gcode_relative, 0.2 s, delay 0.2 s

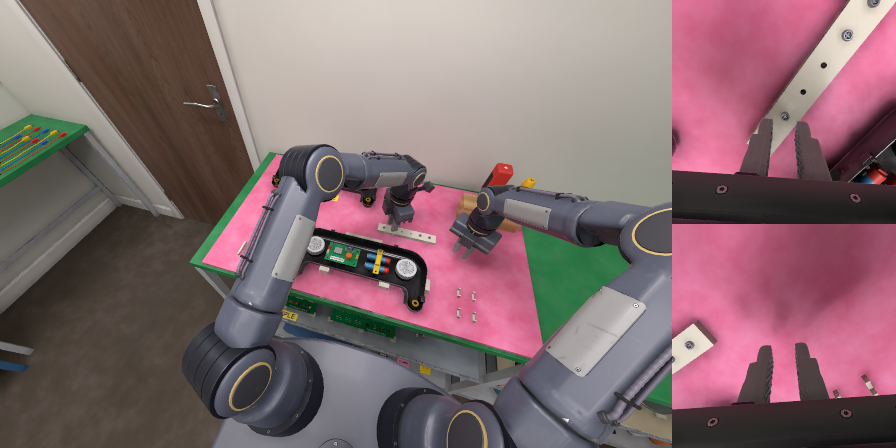R 528 -223 64, 0 0 -100, -49 -87 1, 20. L 579 -13 54, 0 0 -100, -86 -50 0, 20. Base. Camera 46 20 716, 58 17 -80, 29 -96 0

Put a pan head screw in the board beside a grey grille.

T2 G91 G1 X-0.1 Y0.0 Z-8.2
